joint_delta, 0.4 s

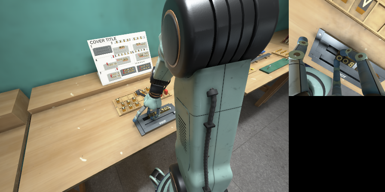R joints 42 3 129 24 45 53, 262 -188 40, 8 15 -98, -38 -91 -17, 67, tips 0 -87 145, 16 9 147, -17 9 147. Torso joints 204. Base. Camera 28 145 577, 45 -57 -69, -78 -62 0

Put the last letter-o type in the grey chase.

R499507495493503506485t500500500i494499498m503499499
